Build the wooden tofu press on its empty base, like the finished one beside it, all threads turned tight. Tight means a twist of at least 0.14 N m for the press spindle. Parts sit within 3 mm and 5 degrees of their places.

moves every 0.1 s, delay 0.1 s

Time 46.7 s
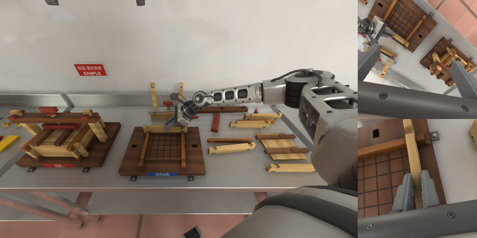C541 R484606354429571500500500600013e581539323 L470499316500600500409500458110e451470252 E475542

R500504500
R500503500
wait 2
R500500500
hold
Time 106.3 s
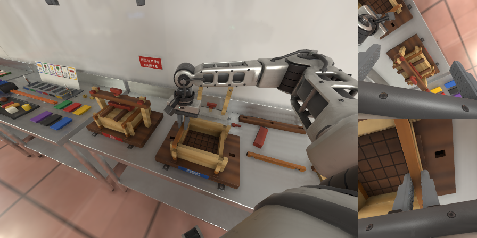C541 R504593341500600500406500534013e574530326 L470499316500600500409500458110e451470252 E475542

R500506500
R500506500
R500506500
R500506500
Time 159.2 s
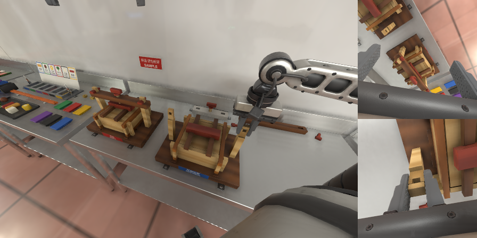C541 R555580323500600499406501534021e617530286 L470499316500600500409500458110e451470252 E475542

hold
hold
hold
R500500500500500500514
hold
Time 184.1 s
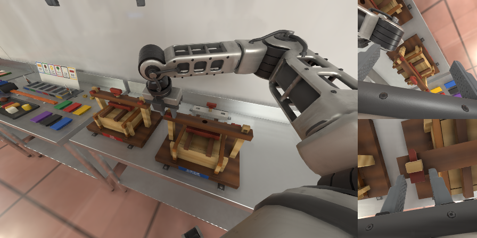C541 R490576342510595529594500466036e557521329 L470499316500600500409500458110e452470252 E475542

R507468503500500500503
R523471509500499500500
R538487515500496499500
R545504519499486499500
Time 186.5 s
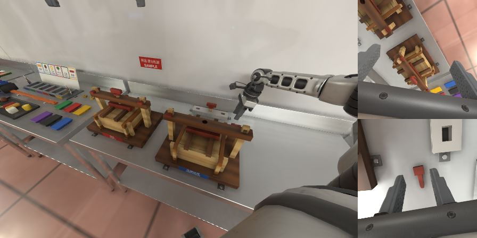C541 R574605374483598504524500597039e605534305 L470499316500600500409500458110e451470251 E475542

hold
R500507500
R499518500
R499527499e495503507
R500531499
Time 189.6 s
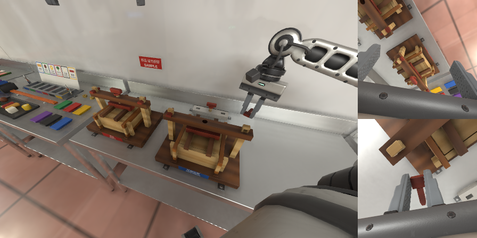C541 R558567331489599488424499565021e615530289 L470499316500600500409500458110e452470252 E475542

R484473454499474500500
R483485453498475500500
R485509459498483500500
R488532470499492500500
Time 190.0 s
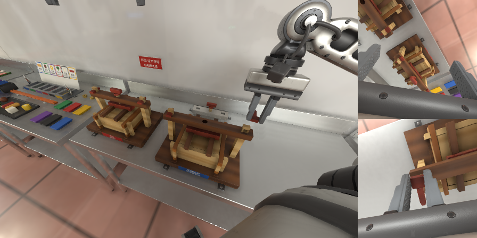C541 R552561312494599484407500536021e616530289 L470499316500600500409500458110e452470252 E475542

R493540483
R497534493
R499519498
R500506500
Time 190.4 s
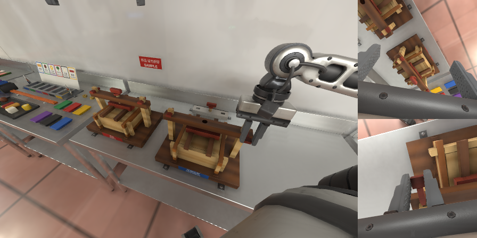C541 R550575307494598483406500535021e617531285 L470499316500600500409500458110e452470252 E475542

hold
R500500500
hold
R500501502
R501502505
R502502507
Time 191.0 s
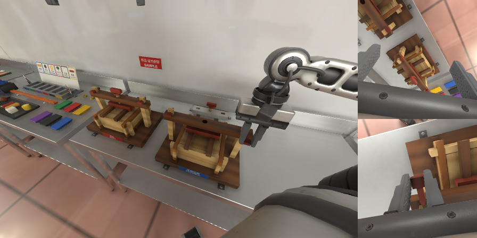C541 R550575308494598484406500535021e617531285 L470499316500600500409500458110e452470252 E475542

R502501507
R503499508498500501500
R504498509496500502500
R504498510496500502500
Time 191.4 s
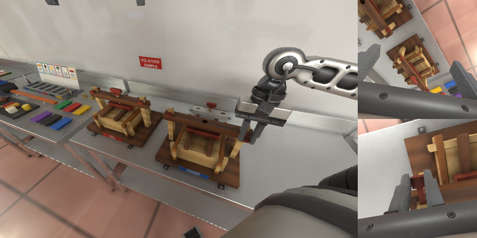C541 R551575312493598482406500535021e617531286 L470499316500600500409500458110e452470252 E475542

R504499511496500501500
R505500513498500500500
R505501514
R504501511
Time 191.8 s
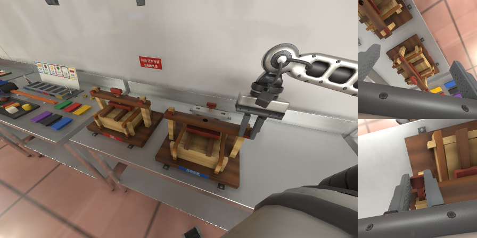C541 R553575315491597476406500534021e616531288 L470499316500600500409500458110e452470252 E475542

hold
hold
hold
R502501507503500499500
R504502511504500499500
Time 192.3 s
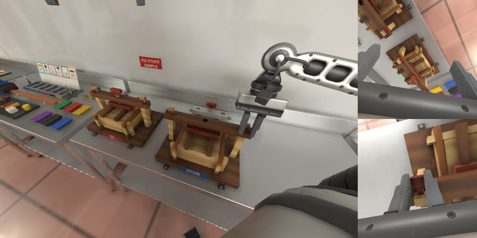C541 R553575317492597476406500534021e616531288 L470499316500600500409500458110e452470252 E475542

R504502513
R504501513
R503501510502501499500
R501501504
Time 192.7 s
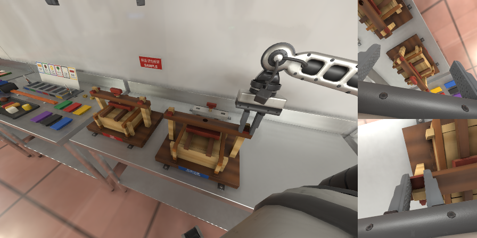C541 R554575320492597478406500534021e616531289 L470499316500600500409500458110e452470252 E475542

R499501498
R498501493502500499500
R497501492503500499500
R498501493504500499500
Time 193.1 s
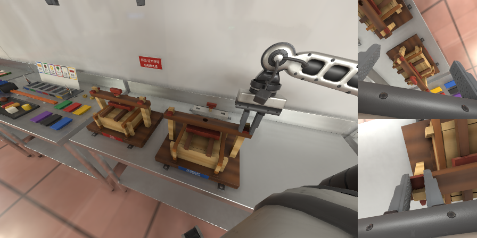C541 R554575318493598480406500534021e616531288 L470499316500600500409500458110e452470252 E475542

R499501496
R499500498
hold
hold
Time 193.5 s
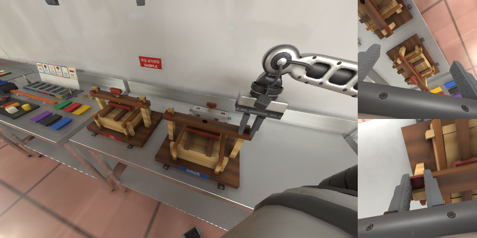C541 R553576317494598483406500534021e616531287 L470499316500600500409500458110e452470252 E475542

R500500500500500500515
hold
hold
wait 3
R502485504500505499500
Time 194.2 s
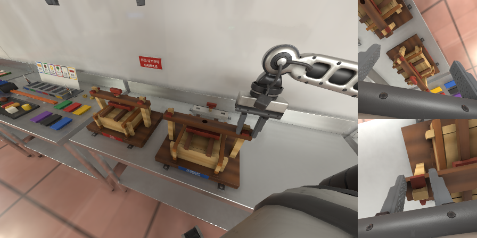C541 R553576317494598483406500534036e616531287 L470499316500600500409500458110e452470252 E475542

R505473511501512499497
R510480526501518498500
R515496540501523497500
R514508547501525497500
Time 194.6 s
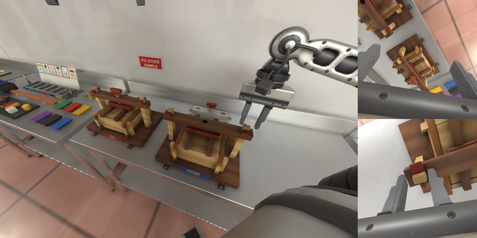C541 R556568325493599486415502552033e615530290 L470499316500600500409500458110e452470252 E475542

R511515548501525497500
R505518549502526497500
R499519550502526497500
R495519550502525497500
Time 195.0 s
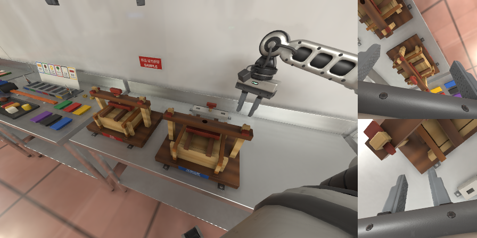C541 R560574346493599490441504581033e610531299 L470499316500600500409500458110e452470252 E475542

R492519549502525497500
R489519548502526496500e474501530
R487518548503526496500e470500531
R486517549503525497500e467501529
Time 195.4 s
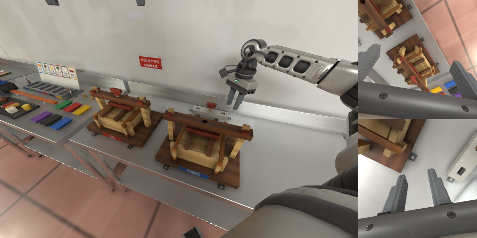C541 R556582366494600494475505597033e598532312 L470499316500600500409500458110e451470251 E475542

R486518548502525497500
R485518548502526497500
R485518547502525497500
R487516542502522497500
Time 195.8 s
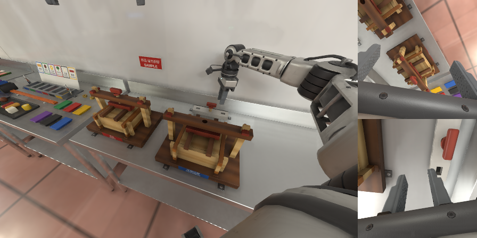C541 R550589387497600497513503599033e579533324 L470499316500600500409500458110e452470252 E475542

R490513534502518497500
R494508520502510498500
hold
hold
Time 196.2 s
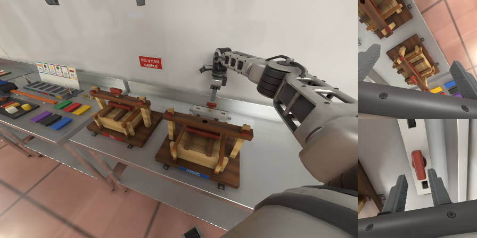C541 R547594398500600499534501594033e565535329 L470499316500600500409500458110e452470252 E475542

R500500501501500500500
R500503501
R500515501500501500500
R500527501
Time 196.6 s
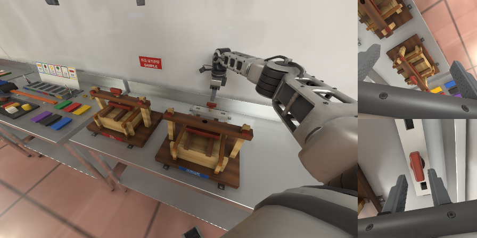C541 R547595399500600500534500594033e564536329 L470499316500600500409500458110e452470252 E475542

R500527501
R500520500
R500510500
R500503500
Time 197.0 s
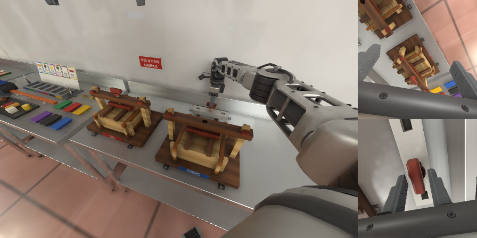C541 R547605399500600500535500594033e562540329 L470499316500600500409500458110e452470252 E475542

hold
R500500500500500500467
hold
hold
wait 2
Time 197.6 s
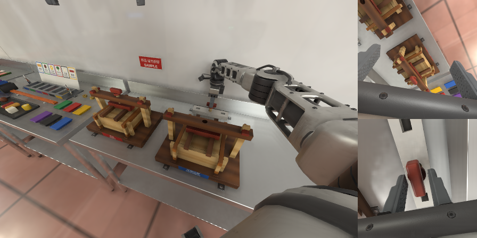C541 R547605399500600500535500594033e562540329 L470499316500600500409500458110e452470252 E475542

hold
hold
hold
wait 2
R500492500
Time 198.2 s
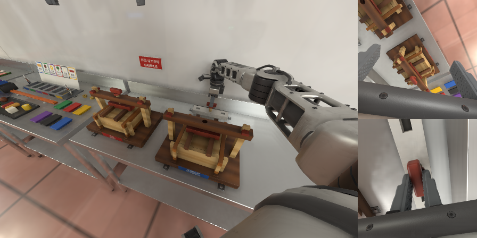C541 R547605399500600500535500594017e562540329 L470499316500600500409500458110e452470252 E475542

R500484500
R500479500
R499476498
R497468492
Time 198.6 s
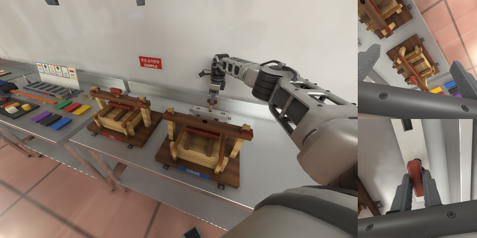C541 R547597398500600500534500594017e564536329 L470499316500600500409500458110e452470252 E475542

R495460484
R491459474
R488464466
R486470460
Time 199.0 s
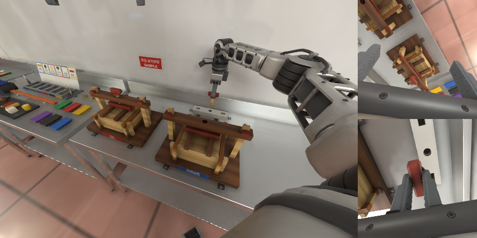C541 R543581388500600500534500594017e578530325 L470499316500600500409500458110e452470252 E475542

R484475457
R483478455
R483479454
R483480454
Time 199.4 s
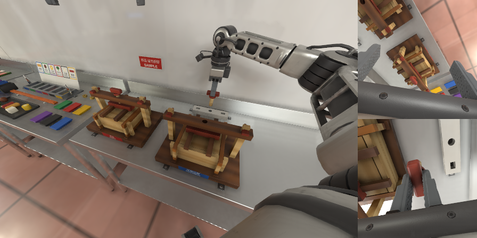C541 R537570369500600501535499594017e588527319 L470499316500600500409500458110e452470252 E475542

R483480454
R483480454e508492494
R483480454e504489496
R483481454e501491498
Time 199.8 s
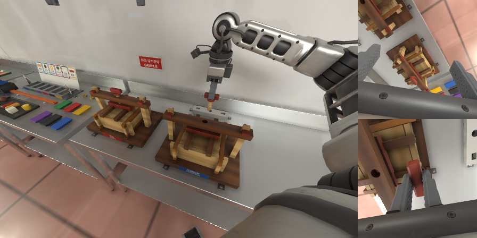C541 R530562350500600501535499594017e591524317 L470499316500600500409500458110e452470252 E475542

R483483456
R486494465
R491505476
R495507488
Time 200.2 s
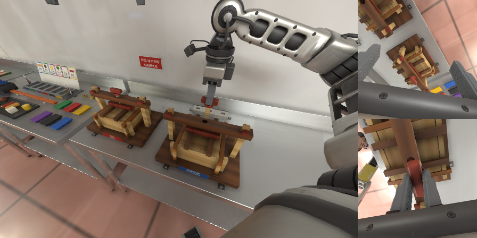C541 R524559335500600500535500594017e592522316 L470499316500600500409500458110e452470252 E475542

hold
hold
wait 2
R499503500
R498505501
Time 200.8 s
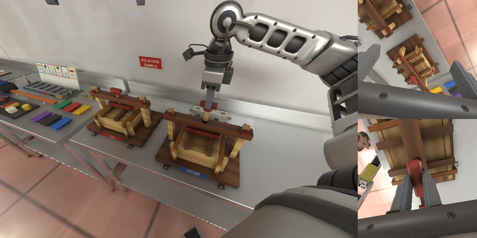C541 R524559334500600500535500594017e591523316 L470499316500600500409500458110e452470252 E475542

R499506501
R500506500
R500506499
R500505500
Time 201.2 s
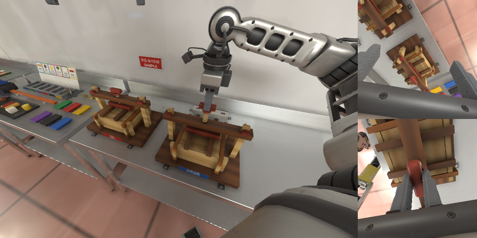C541 R523562334500600500534500594017e591524316 L470499316500600500409500458110e452470252 E475542

hold
hold
R500502500500521500500
R500502500500542500500
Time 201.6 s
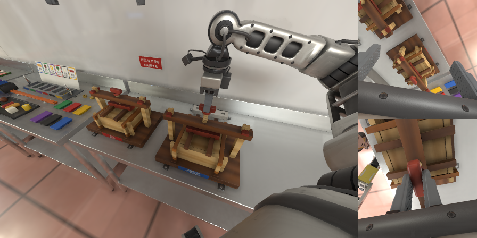C541 R523563334500600500537500593017e592524317 L470499316500600500409500458110e452470252 E475542

R500502500499552500500
R500502500499553500500
R500502500500553500500e501497499
R500502500500552500500
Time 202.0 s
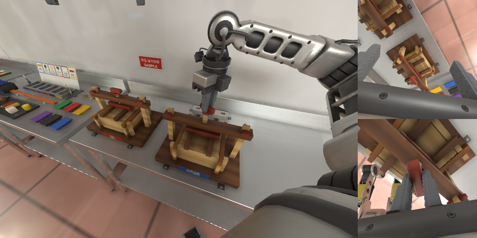C541 R523563334500600500590500543017e591523316 L470499316500600500409500458110e452470252 E475542

R500502500500552500500
R500502500500553500500
R500502500500553500500e501497499
R500502500500553501500
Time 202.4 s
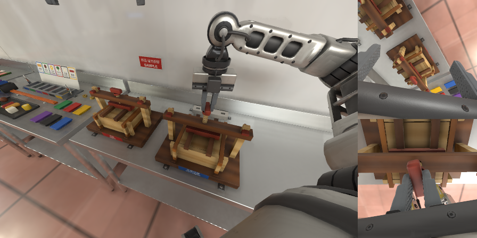C541 R523563334501600500595500468017e592522316 L470499316500600500409500458110e452470252 E475542

R500502500500553501500
R499502500500553500500
R499502500500553500500
R500502501500549500500e501497499
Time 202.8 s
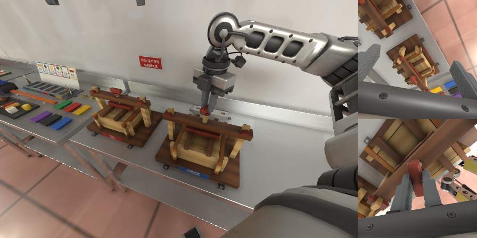C541 R523564334500600500546500411017e592522316 L470499316500600500409500458110e452470252 E475542

R500502501500531500500
R500501500500512500500
hold
hold
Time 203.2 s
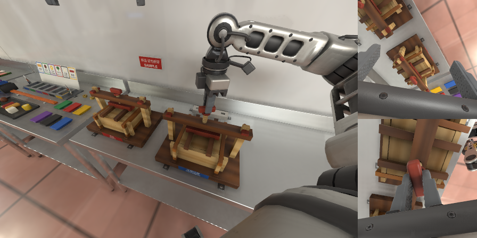C541 R523564334500600500510500401017e592521316 L470499316500600500409500458110e452470252 E475542

R500501501500500500540
R500501501500500500540
R500501500500500500540
R500500500500500500518
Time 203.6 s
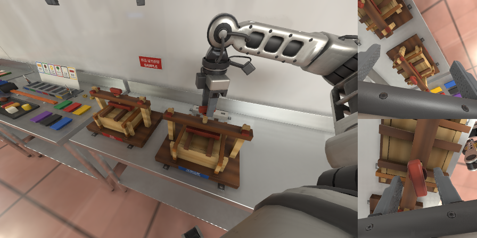C541 R523564334500600500510500401057e592521316 L470499316500600500409500458110e452470252 E475542

hold
hold
R500500500500496500500
R500500500500477500500
